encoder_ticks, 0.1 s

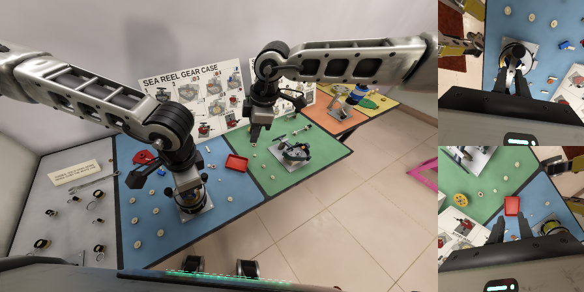R joints 99 27 -102 98 -83 81 -19, 441 -79 982, 0 0 -100, -100 2 0, 28. L joints 100 33 -110 134 -92 75 39, 277 98 944, -2 3 -100, 86 50 0, 18. Torso joints 439. Base. Head 4 50. Camera 117 5 1307, 64 5 -77, 7 -100 0
3177,2352,887,3158,1105,2971,1828,28,3191,2425,800,3569,1001,2904,2495,18,439,0,0,2048,2094,2618

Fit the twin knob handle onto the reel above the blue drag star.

3177,2352,887,3158,1105,2971,1827,28,3190,2421,798,3567,1001,2907,2497,30,439,0,0,2048,2094,2618
